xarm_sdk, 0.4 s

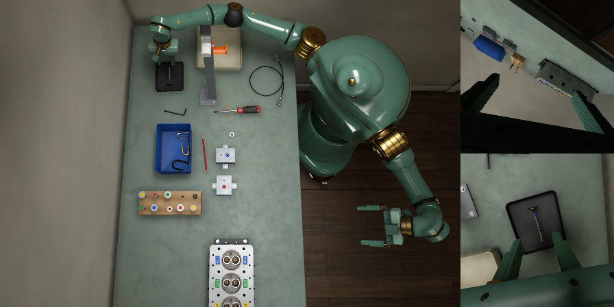R 629 -539 134, 14 8 -99, 83 -56 7, 45. L 392 416 217, 68 -50 -53, 42 86 -29, 110. Base. Camera 801 202 1447, -13 -20 -97, -83 55 0
right.set_servo_cartesian([628.7, -539.3, 133.7, 176.1, -8.1, 56.4])
right.set_gripper_position(348)
left.set_servo_cartesian([392.0, 416.2, 216.7, -151.3, 53.1, 177.9])
left.set_gripper_position(850)
base.move(0.0, 0.0, 0.0)

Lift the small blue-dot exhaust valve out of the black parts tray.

right.set_servo_cartesian([640.6, -543.9, 70.7, 176.9, -2.2, 60.1])
left.set_servo_cartesian([391.9, 416.2, 216.6, -151.3, 53.2, 178.0])
base.move(0.0, -0.2, 0.0)
